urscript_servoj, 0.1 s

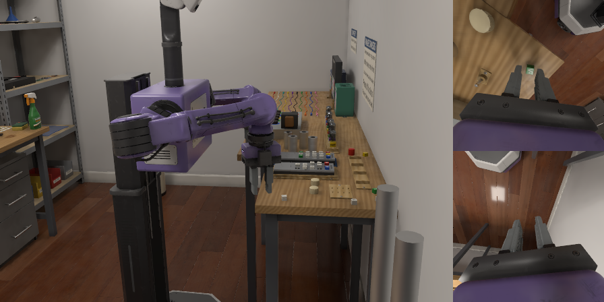R joints 153 80 36 131 66 111 -102, 373 -307 142, 0 0 -100, 92 38 0, 28. L joints 105 136 74 135 -64 -114 152, 226 498 41, 1 0 -100, -91 -42 0, 28. Torso joints 675. Base. Camera 524 -1441 589, -20 94 -29, 98 20 -3
servoj([2.6713, 1.4003, 0.6322, 2.2853, 1.1601, 1.9354, -1.7834]) # right
rq_move(179) # right
servoj([1.8345, 2.3700, 1.2898, 2.3488, -1.1100, -1.9954, 2.6599]) # left
rq_move(178) # left
set_torso([0.675])
set_base([0.000, 0.000, 0.0000])

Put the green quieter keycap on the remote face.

servoj([1.8339, 2.3749, 1.2841, 2.3462, -1.1197, -1.9937, 2.6538]) # left
set_base([0.000, 0.000, 0.0002])
